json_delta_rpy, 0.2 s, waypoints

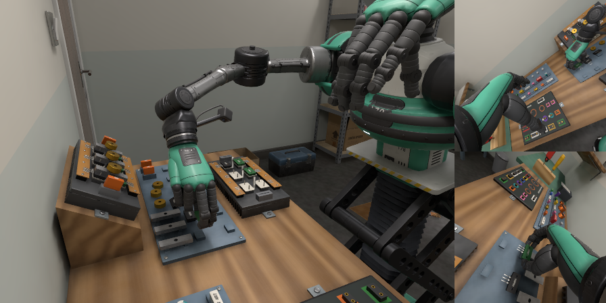R 594 34 58, 0 1 -100, 0 100 1, 32, tips 15 23 124, 24 69 126, 6 70 125, -9 41 57, -21 40 52. L 432 243 319, 0 0 -100, -100 0 0, 96, tips 15 12 123, 21 -106 124, 4 -106 125, -13 -107 122, -28 -104 102. Base. Camera 736 500 387, -36 -85 -38, -92 39 0

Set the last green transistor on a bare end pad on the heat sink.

{"right": {"position": {"x": -41.8, "y": -22.7, "z": 24.6}, "rotation": {"roll": 0.0, "pitch": 0.1, "yaw": 0.0}, "grip": 0.18, "thumb": {"thumb_x": 1.0, "thumb_y": 11.9, "thumb_z": -2.7}, "index": {"index_x": -0.8, "index_y": -6.1, "index_z": -1.1}, "middle": {"middle_x": -0.4, "middle_y": -4.9, "middle_z": -1.0}, "ring": {"ring_x": -1.0, "ring_y": 0.9, "ring_z": -0.7}, "little": {"little_x": 0.3, "little_y": 0.0, "little_z": 0.0}}, "left": {"position": {"x": -0.7, "y": -0.6, "z": 0.4}, "rotation": {"roll": 0.0, "pitch": -0.1, "yaw": 0.0}}}
